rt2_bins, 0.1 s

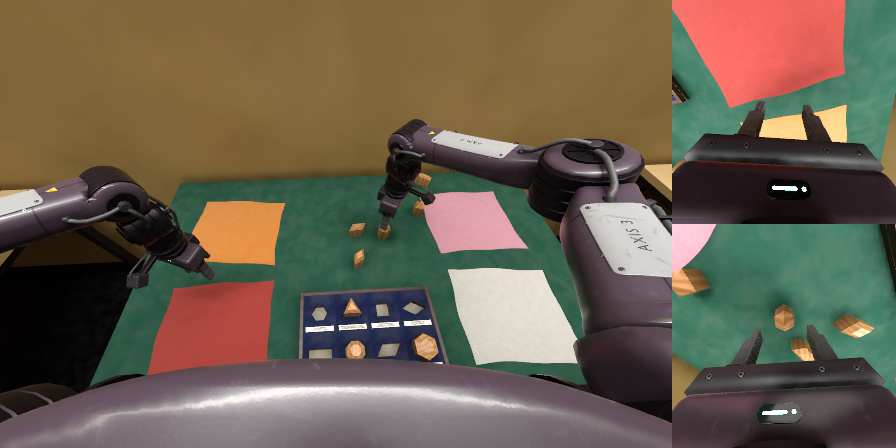R 580 -163 903, 0 0 -100, -88 47 0, 64. L 380 350 942, 0 0 -100, 30 95 0, 53. Base. Head 0 54. Camera 130 3 1505, 58 0 -82, 0 -100 0

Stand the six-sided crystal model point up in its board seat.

0 128 128 128 128 128 128 106 128 128 128 128 128 128 133 128 128 128 128 128
